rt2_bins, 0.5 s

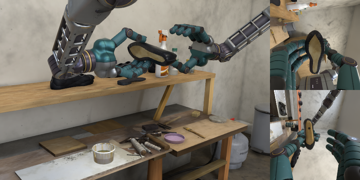R 651 -10 480, -2 99 11, -10 -11 99, 101, tips 0 -66 232, 37 64 234, 0 64 234, -37 64 234. L 725 136 460, -5 -99 9, -12 10 99, 76, tips 0 53 231, 37 -48 234, 0 -51 234, -37 -39 235. Camera -190 921 587, 75 -62 -23, -63 -77 3

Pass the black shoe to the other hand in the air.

0 126 135 127 136 129 129 126 128 128 128 128 128 128 128 128 128 128 128 128 127 121 135 120 134 132 177 128 128 128 128 128 128 128 128 128 128 128 128
